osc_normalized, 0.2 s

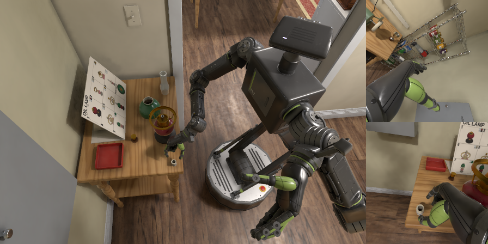R 500 -2 64, 24 43 -87, 88 -48 0, 34, tips 14 13 124, 15 81 125, 6 43 74, -10 40 66, -21 39 60. L 439 443 678, 99 -13 3, -13 -92 38, 96, tips 15 12 123, 21 -106 124, 4 -106 125, -13 -107 122, -28 -104 102. Base. Camera 611 519 1195, -17 -52 -84, -95 33 -2

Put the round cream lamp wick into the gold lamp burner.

[0.018, 0.046, -0.110, 0.000, 0.000, 0.000, 0.43, 0.006, 0.040, 0.000, 0.007, -0.039, 0.000, 0.000, 0.000, -0.007, 0.000, 0.000, -0.007, -0.001, 0.000, -0.007, 0.000, 0.000, 0.000, 0.000, 0.000, 0.000, -1.00, 0.000, 0.000, 0.000, 0.000, 0.000, 0.000, 0.000, 0.000, 0.000, 0.000, 0.000, 0.000, 0.000, 0.000, 0.000, 0.000, 0.000, 0.000]
